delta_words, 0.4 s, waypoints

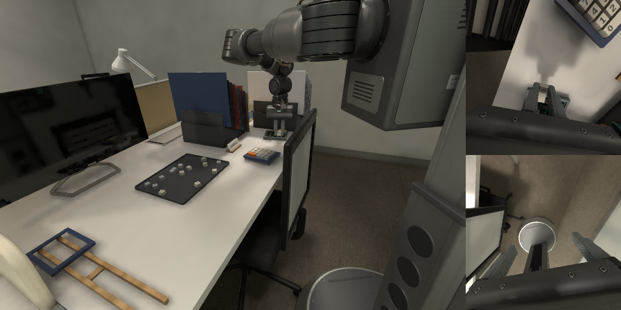R 589 151 834, 0 100 0, 100 0 7, 110. L 188 380 997, 0 100 0, -97 0 23, 18. Camera 1184, -3 43 90, 100 6 0

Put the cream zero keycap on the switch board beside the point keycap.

R right 0 L right 26 down 6 away 41 cw 4 close 3
